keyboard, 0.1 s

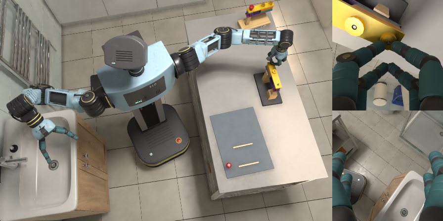R -495 1047 258, 44 73 -52, -69 -10 -72, 112, tips 19 -66 131, 19 66 131, -19 66 131, -19 -66 131. L 517 1400 825, 7 100 4, -57 0 82, 7, tips 19 13 131, 19 -10 132, -19 -5 131, -19 6 130. Base. Camera 2379, -7 93 36, 100 7 0

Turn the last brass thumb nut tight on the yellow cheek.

L> d1 s4 e11 x7
